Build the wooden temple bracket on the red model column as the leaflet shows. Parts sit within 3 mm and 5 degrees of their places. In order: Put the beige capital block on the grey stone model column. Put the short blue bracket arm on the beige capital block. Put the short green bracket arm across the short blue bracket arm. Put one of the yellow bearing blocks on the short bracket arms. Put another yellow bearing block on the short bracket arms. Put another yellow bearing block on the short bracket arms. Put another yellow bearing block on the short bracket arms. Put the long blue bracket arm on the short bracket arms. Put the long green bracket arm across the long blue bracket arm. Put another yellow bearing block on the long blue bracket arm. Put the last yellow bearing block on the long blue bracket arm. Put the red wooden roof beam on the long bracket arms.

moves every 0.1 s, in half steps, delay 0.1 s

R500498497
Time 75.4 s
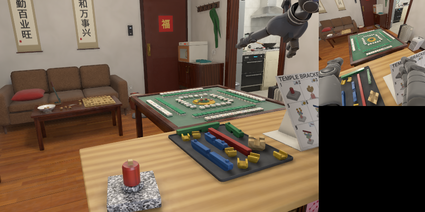C516 R595513469494549587599514498152t500408677i515590678m485590678e654379409

B500505500
B500518500
B500533500
R485498493 B500543500
B500545500
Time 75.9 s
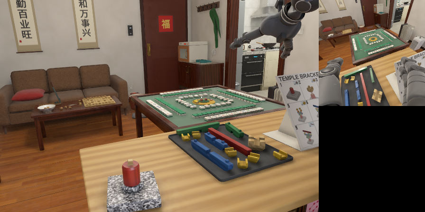C516 R586513466494550587599515499152t500408677i515590678m485590678e646379407

B500540500
B500527500
hold
hold
hold
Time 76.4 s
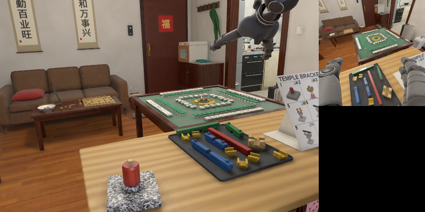C516 R572513462494550587599514498152t500408677i515590678m485590678e631378402

hold
hold
hold
hold
hold
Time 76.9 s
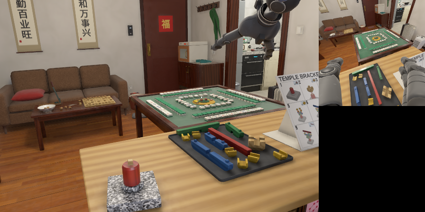C516 R571513462494550587599514498152t500408677i515590678m485590678e631379402

R504504499496500505500t500501500i500499500m500499500
R506510498493502510500t500510500i500490500m500490500
R510518497490504517500t500512500i500488500m500488500
R512524496487506522500t500511500i500489500m500489500
R515530497480506527500t500508499i500490499m500490499
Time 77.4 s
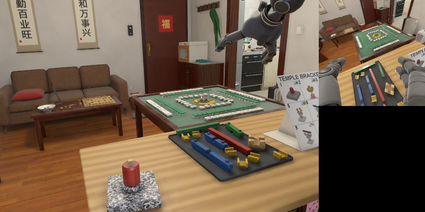C516 R573516462491554584597524495139t500418677i515580679m485580679e635379406

R516532498477508529500t500507500i500489500m500489500
R517530500477510529500t500506500i500489500m500489500e575518564
R516530498477510529500t500506500i500489500m500489500e576520559
R512528496476510528500t500507500i500489500m500489500e582526564
R512530496475512526500t500507500i500489500m500489500e583534565
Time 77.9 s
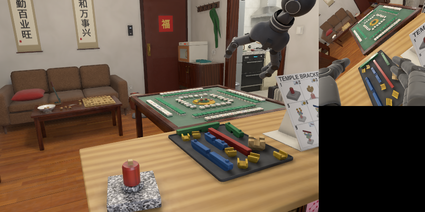C516 R577526462481566573586547479113t500429677i515564678m485564678e653383422

R512528499476514525500t500508500i500489500m500489500
R513528501476514525500t500509500i500488500m500488500
R512528499475514526500t500509500i500489500m500489500
R513528498473514525500t500509500i500495500m500495500
R513528498475516523500t500509500i500496500m500496500
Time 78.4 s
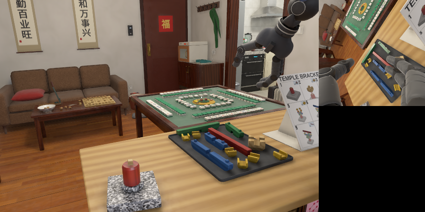C516 R581536462472577558566559454083t500442677i515547678m485547678e678394440

R510528497475518523500t500509500e574546543
R509528498474518522500t500503500i500499500m500499500
R510526500474518519500t500505499i500494499m500494499
R512530499474518519500t500503500i500499500m500499500
R510530497474520519500t500506499i500496499m500496499
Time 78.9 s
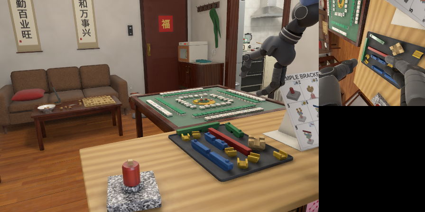C516 R584545462466583544544556430070t500451677i515543678m485543678e696407450

R512530499473520517500t500503500i500502500m500502500
R509530498473522517500t500501500
R509530498475522516500e555552524
R509530498473522515500e553550521
R509532498473524515500e551554519
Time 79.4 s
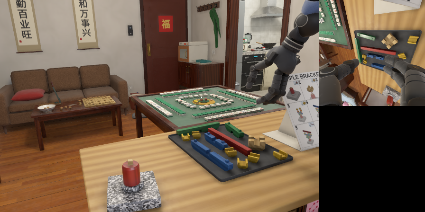C516 R587553462461586532522543412069t500453677i515545678m485545678e707418456

R510534500475524513500
R509534498474524512500
R509534498474526512500
R509538498476528511500
R509540498477526509500e529550513
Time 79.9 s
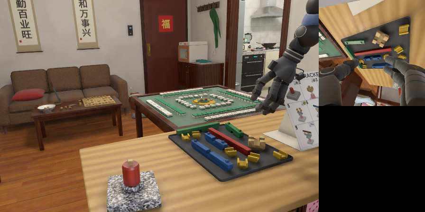C516 R590563462457588521494520402069t500453677i515545678m485545678e718431461

R508542497476528508500
R508544497478528507500
R506546498482524506500
R504548499488518504500
R503542498495510504500e504538509
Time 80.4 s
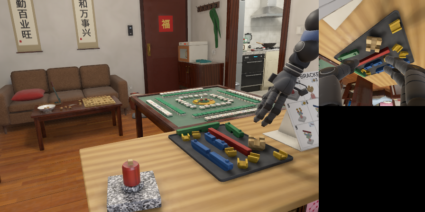C516 R592576461456588514470500405069t500453677i515545678m485545678e723445464

R500532497
R499516496500500500500
hold
R499498498
hold
hold
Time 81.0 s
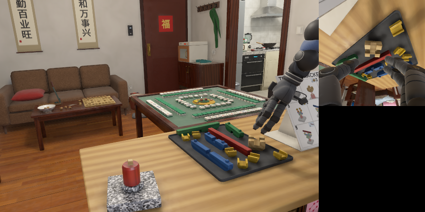C516 R592582461455588514467498406069t500453677i515545678m485545678e723450466

hold
R496496495
hold
R496496495
R498496497
hold
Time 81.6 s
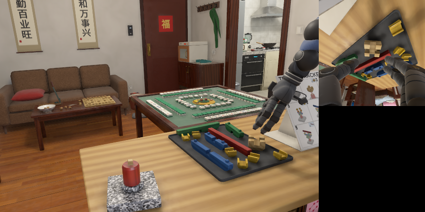C516 R592582461455588514467498406069t500453677i515545678m485545678e722450466

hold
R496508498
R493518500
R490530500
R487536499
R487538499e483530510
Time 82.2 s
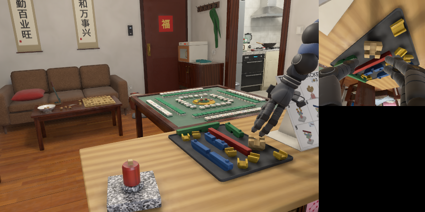C516 R591586461455588514467498406069t500453677i515545678m485545678e721453467

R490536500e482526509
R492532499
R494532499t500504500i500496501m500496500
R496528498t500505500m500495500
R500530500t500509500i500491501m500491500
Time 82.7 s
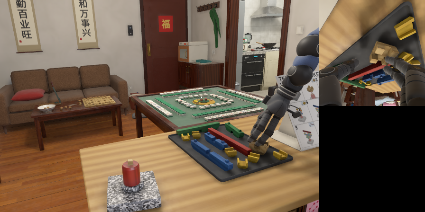C516 R588595462455588513467497406069t500454677i515545677m485545678e717460469

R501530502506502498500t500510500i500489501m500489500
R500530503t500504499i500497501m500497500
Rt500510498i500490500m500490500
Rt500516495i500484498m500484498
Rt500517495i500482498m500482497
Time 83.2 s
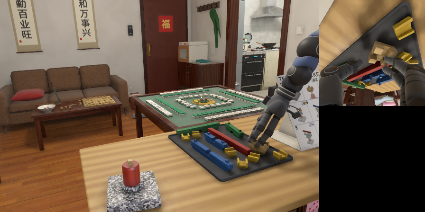C516 R588595461454588509468493406053t500467675i515542676m485541677e718462469

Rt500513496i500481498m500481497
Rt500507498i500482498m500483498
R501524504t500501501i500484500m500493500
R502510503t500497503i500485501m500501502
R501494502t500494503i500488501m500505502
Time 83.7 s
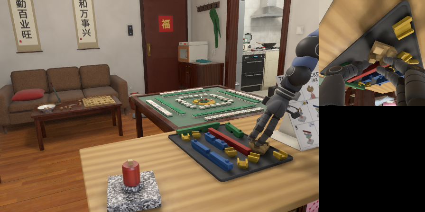C516 R588595461455589509467493406029t500480672i515540676m485522675e718461469

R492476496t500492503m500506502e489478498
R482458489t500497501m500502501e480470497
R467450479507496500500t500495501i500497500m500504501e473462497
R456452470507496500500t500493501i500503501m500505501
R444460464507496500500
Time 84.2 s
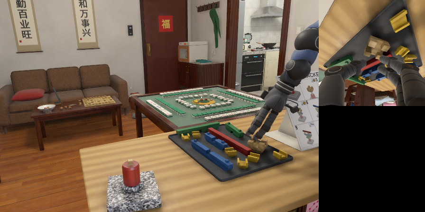C516 R584588460455588513467498405033t500473675i515529677m485528677e713455469

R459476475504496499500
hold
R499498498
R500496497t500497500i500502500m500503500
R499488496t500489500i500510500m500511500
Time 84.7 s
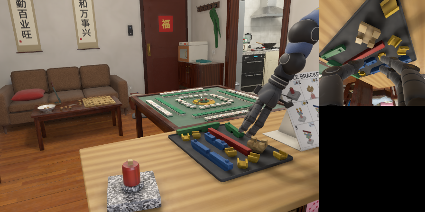C516 R577583455455588515470501405043t500467676i515532678m485532678e705451469

R500478497t500487500i500512500m500513500
R508482497
R519496496i500506500
R521506495500506500500
R515508497500514500500
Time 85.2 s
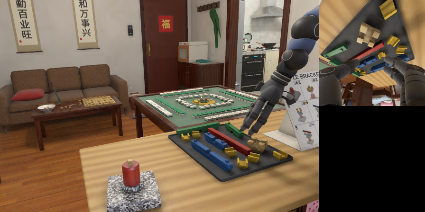C516 R579580455455588515470501405068t500454676i515544678m485544678e708449468

R506506495500522500500e484500502
R501504494500530500500e467496502
R499502496499536498500
R501502494499538498500
R501500494502538499500e443488500
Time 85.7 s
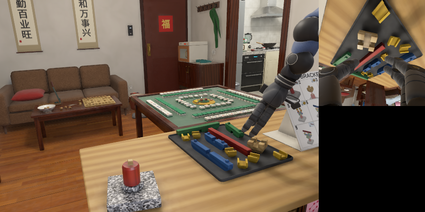C516 R581582455459588524449500414069t500453676i515545678m485545678e702449469

R501500494502538499500
R499500496499538498500
R499500496499538498500e431486494
R499502496502538499500
R498500494502538499500
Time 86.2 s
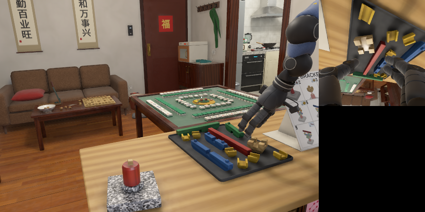C516 R582583455470588536422499438069t500453676i515545678m485545678e686445468

R498500494500538500500e429490488
R498500497500538500500
R500500497500540497500
R499500496500540497500
R498502497500538500500
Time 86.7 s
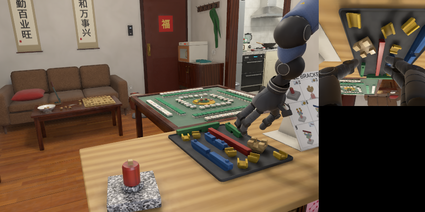C516 R583583454487588545404499474069t500453676i515545678m485545678e663442464

R498502497500538500500e446502488
R499500496499538498500e443494483
R499500496500538497500e434474471
R499500496502538499500e439474471
R498500497500538500500
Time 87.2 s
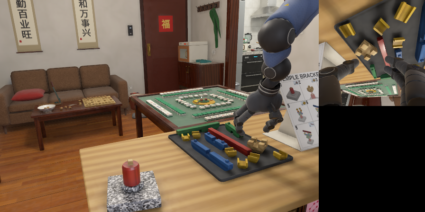C516 R583584454502588547400499506069t500453676i515545678m485545678e650439459

R499500498500538500500e464504489
R500502500500536500500e451484474
R499500498500536500500e451480471
R499500496499538498500
R499500498500534500500
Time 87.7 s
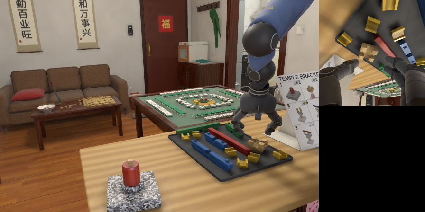C516 R584585454518588544409498541069t500453676i515545678m485545678e638435453

R500502500500530500500e478504491
R506508498500520500500e473486480
R511514494500510500500e483492487
R514520495e494510502
R510522497
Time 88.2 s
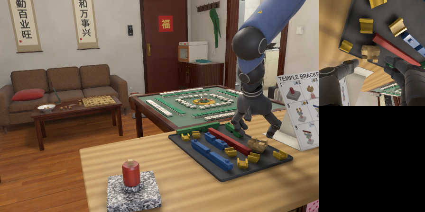C516 R586587454527588538421498561069t500453676i515545678m485545678e632435450

R504516499
hold
hold
R500496497
hold
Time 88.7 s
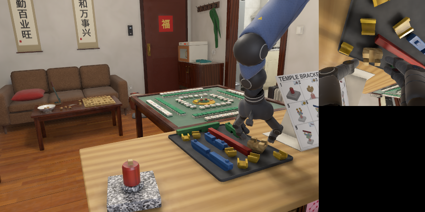C516 R587591454527588538421498561069t500453676i515545678m485545678e632437451

hold
R502498499
hold
hold
hold
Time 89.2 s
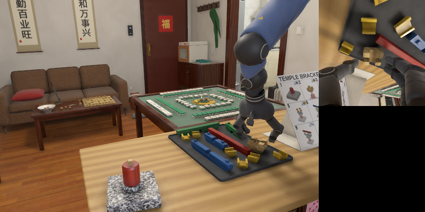C516 R588591454527588538421498561069t500453676i515545678m485545678e633437451

R504506502
R509518508
R509528513
R511532514502500499500t500504500i500496500m500496500
R508526511t500505500i500495500m500495500
